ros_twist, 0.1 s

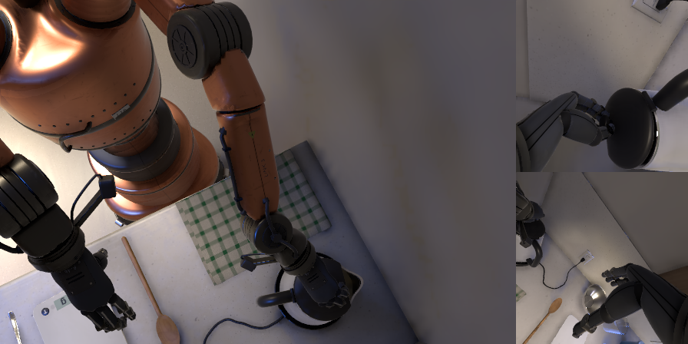R 583 -22 456, 0 0 -100, 100 0 0, 81, tips 13 -10 103, 18 89 104, 3 90 105, -11 90 102. L 733 281 246, 15 39 -91, -98 -6 -19, 13, tips 13 -30 103, 17 -55 105, 3 -55 106, -10 -49 102. Camera 688 159 1102, -24 12 -96, 44 90 0

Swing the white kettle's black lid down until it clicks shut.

right_twist: {linear: {x: 0.000, y: 0.000, z: 0.000}, angular: {x: 0.00, y: 0.00, z: 0.00}}
right_gripper: {position: 0.081}
right_thumb: {thumb_x: 0.000, thumb_y: 0.000, thumb_z: 0.000}
right_index: {index_x: 0.000, index_y: 0.000, index_z: 0.000}
right_middle: {middle_x: 0.000, middle_y: 0.000, middle_z: 0.000}
right_ring: {ring_x: 0.000, ring_y: 0.000, ring_z: 0.000}
left_twist: {linear: {x: 0.005, y: 0.009, z: -0.043}, angular: {x: -0.36, y: 0.19, z: -0.04}}
left_gripper: {position: 0.000}
left_thumb: {thumb_x: -0.005, thumb_y: 0.002, thumb_z: 0.012}
left_index: {index_x: 0.000, index_y: 0.000, index_z: 0.000}
left_middle: {middle_x: 0.006, middle_y: 0.015, middle_z: 0.003}
left_ring: {ring_x: 0.000, ring_y: 0.000, ring_z: 0.000}
